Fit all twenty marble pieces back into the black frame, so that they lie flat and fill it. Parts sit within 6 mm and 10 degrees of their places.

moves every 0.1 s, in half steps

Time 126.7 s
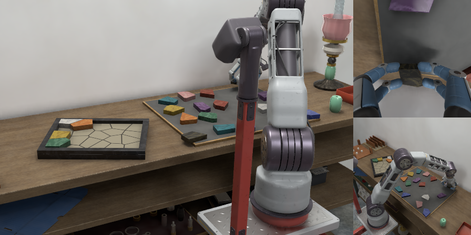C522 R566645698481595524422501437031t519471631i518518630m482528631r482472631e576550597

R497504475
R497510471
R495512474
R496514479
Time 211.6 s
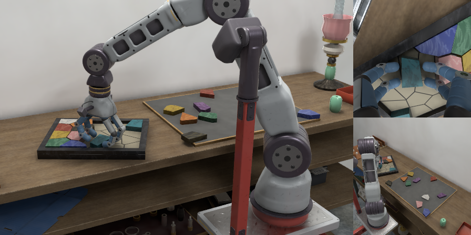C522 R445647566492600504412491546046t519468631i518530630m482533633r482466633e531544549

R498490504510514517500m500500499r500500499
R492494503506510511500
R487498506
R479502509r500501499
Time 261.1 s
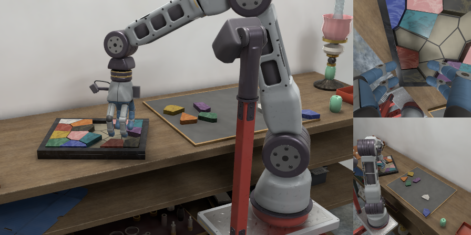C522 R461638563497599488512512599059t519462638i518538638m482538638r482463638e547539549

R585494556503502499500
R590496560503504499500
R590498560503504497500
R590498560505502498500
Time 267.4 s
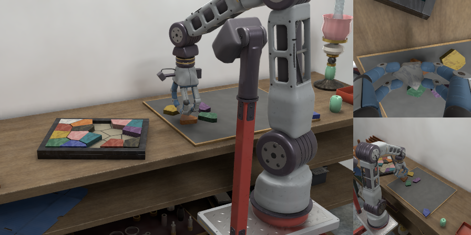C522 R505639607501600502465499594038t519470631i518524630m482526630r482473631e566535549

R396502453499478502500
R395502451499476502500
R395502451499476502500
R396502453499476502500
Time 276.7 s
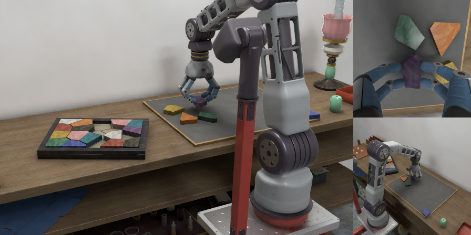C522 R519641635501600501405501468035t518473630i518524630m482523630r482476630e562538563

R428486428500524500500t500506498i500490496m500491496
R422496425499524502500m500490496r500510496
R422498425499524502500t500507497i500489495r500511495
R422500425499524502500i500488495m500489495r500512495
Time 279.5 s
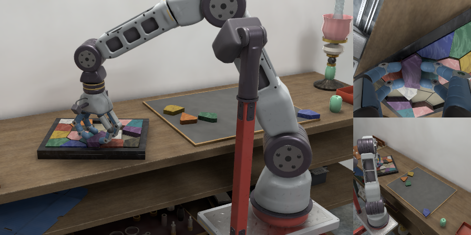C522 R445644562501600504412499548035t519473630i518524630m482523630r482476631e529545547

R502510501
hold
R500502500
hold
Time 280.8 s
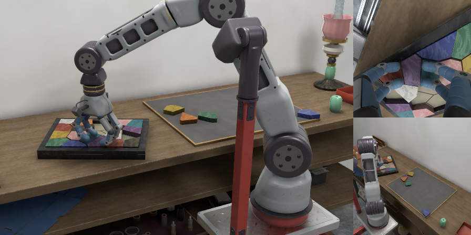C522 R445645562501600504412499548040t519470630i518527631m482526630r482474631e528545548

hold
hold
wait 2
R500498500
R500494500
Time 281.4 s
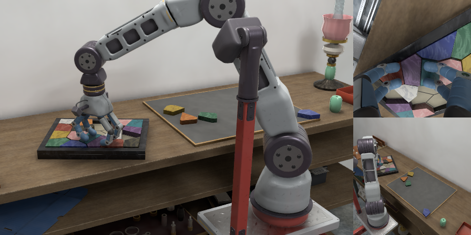C522 R445645562501600504412499548043t518470631i518530631m482529630r482471631e528545548

R500490500
R500486500
R500486500
R500490500
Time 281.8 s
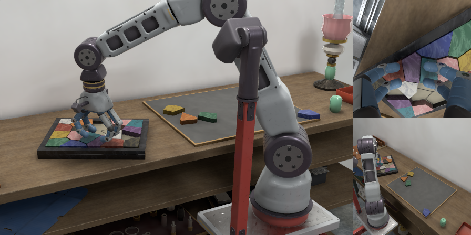C522 R445642562501600504412499548043t518470631i518530631m482529630r482471631e529545547

hold
hold
hold
R507490503500504500500t500498500i500502500m500502500r500498500
R519480508500508500500t500495504i500506504m500506504r500494504
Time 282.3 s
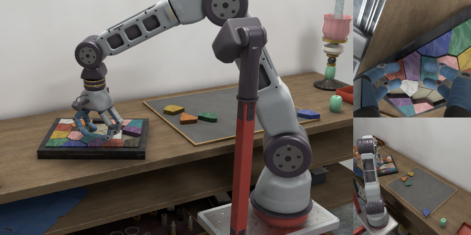C522 R446641563501600504413499549046t518469631i518531631m482530631r482470631e530545547

R540478514500512500500t500492509i500509509m500509509r500491509
R562482523500518500500
R583486534500524500500t500495505
R598492540500528500500t500497502
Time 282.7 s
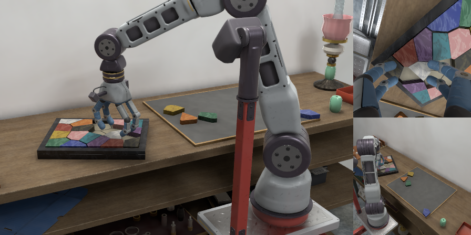C522 R458637567501600504420499559062t518461640i518539639m482539639r482461639e542540548

R606496541500530500500t500499500
R606498541500530500500t500501499
R606498541500528500500
R606498541500528500500
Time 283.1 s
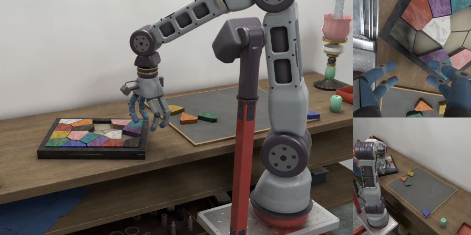C522 R484637577501600503436498577062t518461639i518539640m482539639r482461640e560536546

R606498541500530500500
R606498543501530498500
R606498543501530498500
R606498541501530498500
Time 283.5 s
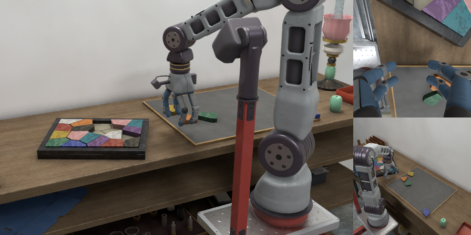C522 R504637585501600502453498588062t518461639i518539640m482539639r482461640e576534540

R606498541500528500500
R606498543500528500500
R606498543501530498500
R608498544501530498500
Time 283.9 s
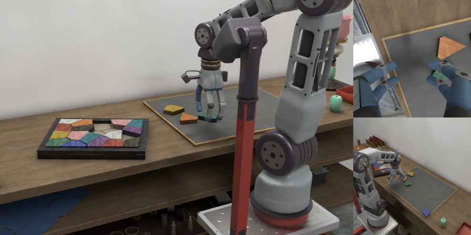C522 R530637595501600502476499597062t518461639i518539640m482539639r482461640e584535531

R608498544501528498500
R607498544501528498500
R608500544501530498500
R607500544501530498500
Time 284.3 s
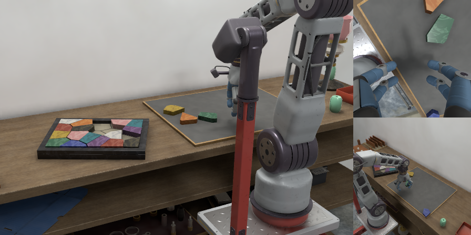C522 R553637603501600501498499600062t518461639i518539640m482539639r482461640e582536523

R607498544503528499500
R607498544503528499500
R609500544501530498500
R609500544501530498500
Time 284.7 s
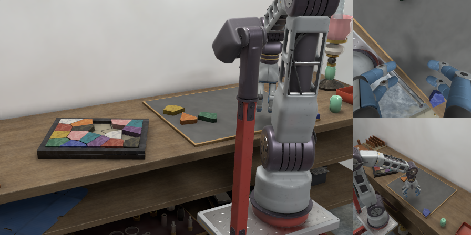C522 R575637612500600501520499598062t518461639i518539640m482539639r482461640e575536525

R609500544501528498500
R609500544501528498500
R609504544501530498500
R606508543501530498500
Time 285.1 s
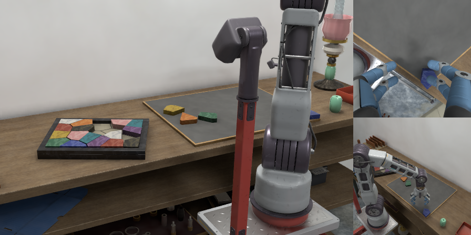C522 R595637619500600502538499592062t518461639i518539640m482539639r482461640e574535537

R592516539501524498500
R573524532501520498500
R546528519501514498500
R522524509501510498500
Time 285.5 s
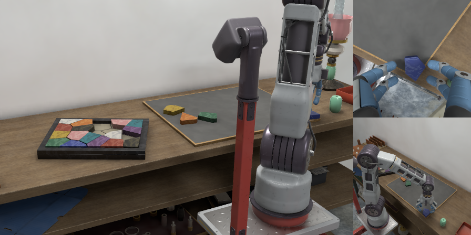C522 R611642626500600502553498585062t518461639i518539640m482539639r482461640e578535549

R505514504
hold
R500500500
hold
R500502500t500502498i500498498m500498498r500502498
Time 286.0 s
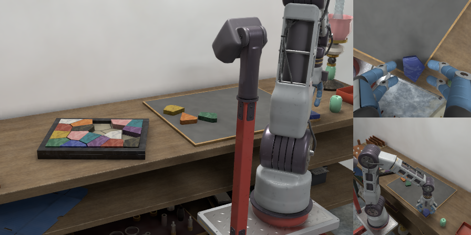C522 R612643626501600502554498584061t518461639i518539639m482539639r482461640e579535550

R499514502t500505493i500495493m500495493r500505493
R499528502497500501500i500495493m500495493
R499532502i500495494m500496494r500504494
R500528500t500501499i500495497m500495497r500504497
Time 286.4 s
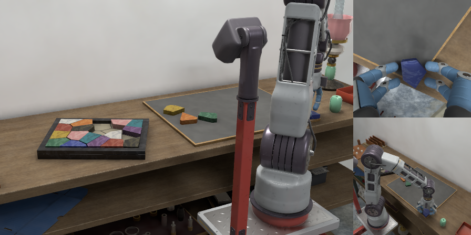C522 R612648626500600501554499584050t518466632i518532632m482532631r482468632e580535553

R500516500t500501499i500495499m500495499r500505498
Rt500502498i500496499r500504499
R500502500t500503499i500495500m500495500r500504500
Rt500504499i500495500m500495500r500505500
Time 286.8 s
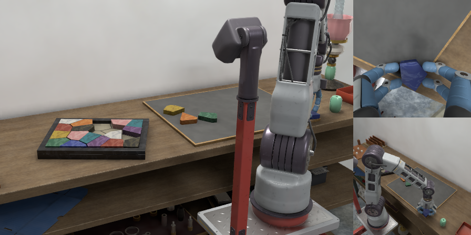C522 R612650626500600501554499584043t518468631i518527631m482528631r482471631e581536555

Rt500504500i500495500m500500499r500501500
Rt500503500i500495500
Rt500503499i500496498m500495498r500505498
Rt500506498i500491496m500488497r500511496
Rt500508497i500489494m500487496r500513495
Ri500489495r500512496
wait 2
R500496500
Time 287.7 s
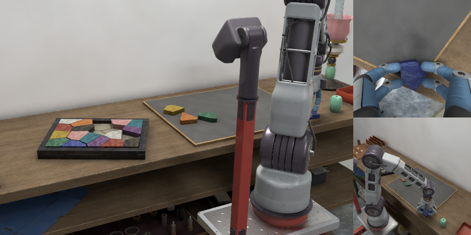C522 R612650626501600501554499584037t518472631i518524631m482527630r482473630e581536555

R500490500
R500476500500498500500
R496466498500494500500
R483462495500484500500
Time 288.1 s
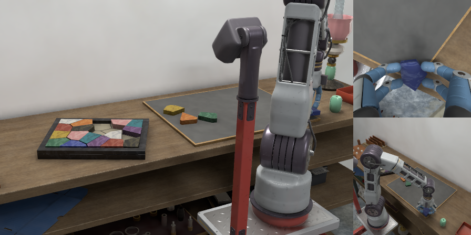C522 R611646626501600501552499585037t518472631i518525631m482527631r482473630e580535552

R466466493500474500500i500487493m500486494r500512495
R453474489500466500500t500509497i500485493m500484494r500514495
R442480487500464500500t500510496i500484492m500483493r500515494
R437488485500462500500
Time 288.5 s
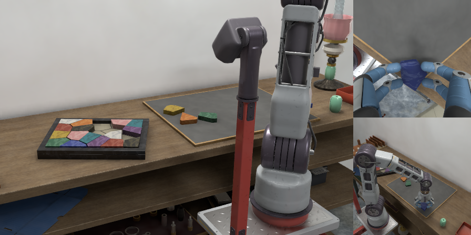C522 R604640624501600501535499594036t518472631i518524631m482527631r482473630e576535544

R437494485500462500500
R437496485499462502500
R435498484499462502500
R435500484500462500500
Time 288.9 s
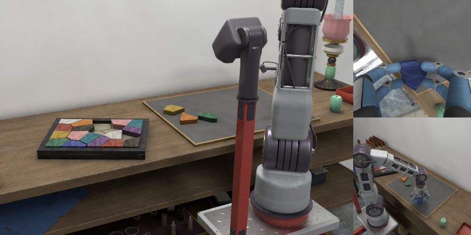C522 R588639621501600501503499600036t518472631i518524631m482527631r482473630e574535538

R437500485500462500500
R438500483499462502500
R436498483499464502500
R435498484499464502500
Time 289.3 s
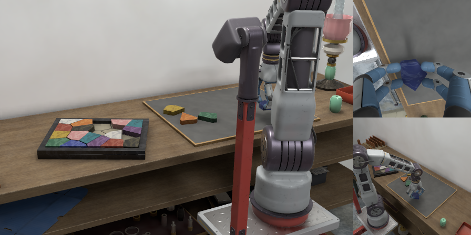C522 R575639617501600501475499597036t518472631i518524631m482527631r482473630e575535533

R435500484499462502500
R437500485499462502500
R437500485500462500500
R435500484500462500500
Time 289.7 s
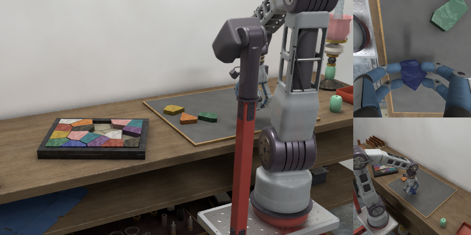C522 R561639614501600501449500586036t518472631i518524631m482527631r482473630e577535532

R435500484499462502500
R438500483499462502500
R437500485499462502500
R435498484500464500500
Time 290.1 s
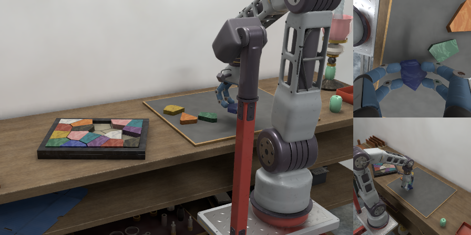C522 R547639611501600501426500568036t518472631i518524631m482527631r482473630e578535533

R435500484500464500500
R438500483499462502500
R438500483499462502500
R437500485499462502500
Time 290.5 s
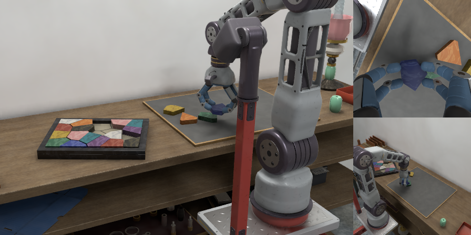C522 R535639608501600501412500548036t518472631i518524631m482527631r482473630e578535537

R437500485499462502500
R438500483500462500500
R436500483500462500500i500484491r500515495
R435500484499462502500
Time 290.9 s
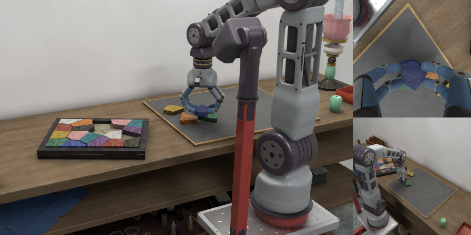C522 R520639604501600501402501518036t518472631i518524631m482527631r482473630e574534541

R437500485499462502500
R437500485500464500500
R438500483500464500500
R438500483499462502500
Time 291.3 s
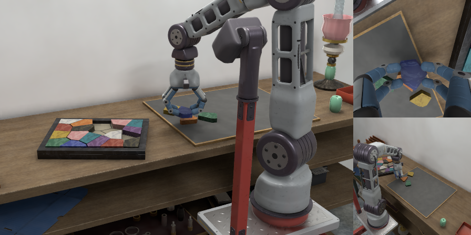C522 R506639601501600501401501490036t518472631i518524631m482527631r482473631e569535546

R437500485499462502500
R437502485500462500500
R435500484500462500500
R435500484499462502500
